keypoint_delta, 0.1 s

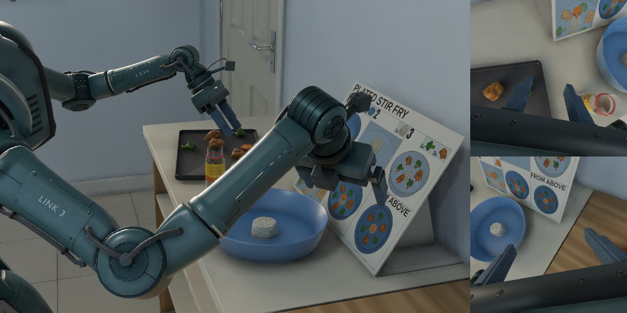R 177 391 852, 33 76 55, 85 1 -53, 110. L -5 474 1391, 56 80 -19, -32 -1 -95, 51. Base. Camera 611, 0 37 93, 100 -1 0

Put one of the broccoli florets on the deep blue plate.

R500500500 L494539535499501500501499500 B500500500
